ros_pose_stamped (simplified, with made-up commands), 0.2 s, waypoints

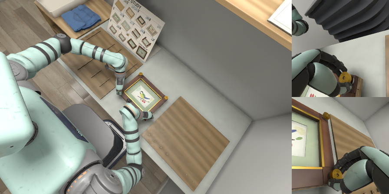R 360 -158 56, 0 0 -100, 71 -70 0, 19, tips 14 23 105, 20 54 106, 5 56 105. L 370 77 57, 0 0 -100, 69 72 0, 20, tips 12 -23 104, 21 -56 105, 6 -55 106. Base. Camera 183 -228 871, 31 18 -93, 68 -73 8
right_pose: {position: {x: 0.3598, y: -0.1576, z: 0.0558}, orientation: {x: -0.922, y: -0.387, z: 0.001, w: 0.002}}
right_gripper: {position: 0.0190}
right_thumb: {thumb_x: 0.0139, thumb_y: 0.0232, thumb_z: 0.1046}
right_index: {index_x: 0.0205, index_y: 0.0540, index_z: 0.1056}
right_middle: {middle_x: 0.0050, middle_y: 0.0555, middle_z: 0.1053}
left_pose: {position: {x: 0.3701, y: 0.0774, z: 0.0569}, orientation: {x: -0.374, y: -0.927, z: -0.002, w: 0.001}}
left_gripper: {position: 0.0201}
left_thumb: {thumb_x: 0.0122, thumb_y: -0.0229, thumb_z: 0.1044}
left_index: {index_x: 0.0205, index_y: -0.0559, index_z: 0.1052}
left_middle: {middle_x: 0.0056, middle_y: -0.0553, middle_z: 0.1058}
base: {forward: 0.0000, left: 0.0000, turn_left: 0.000}

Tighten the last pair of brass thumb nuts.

right_pose: {position: {x: 0.3594, y: -0.1575, z: 0.0557}, orientation: {x: -0.884, y: -0.467, z: 0.002, w: 0.000}}
right_gripper: {position: 0.0221}
right_thumb: {thumb_x: 0.0134, thumb_y: 0.0220, thumb_z: 0.1045}
right_index: {index_x: 0.0204, index_y: 0.0554, index_z: 0.1056}
right_middle: {middle_x: 0.0049, middle_y: 0.0575, middle_z: 0.1054}
left_pose: {position: {x: 0.3695, y: 0.0770, z: 0.0571}, orientation: {x: -0.293, y: -0.956, z: -0.002, w: 0.001}}
left_gripper: {position: 0.0235}
left_thumb: {thumb_x: 0.0122, thumb_y: -0.0210, thumb_z: 0.1044}
left_index: {index_x: 0.0205, index_y: -0.0584, index_z: 0.1052}
left_middle: {middle_x: 0.0056, middle_y: -0.0565, middle_z: 0.1056}
base: {forward: -0.0001, left: 0.0000, turn_left: 0.000}
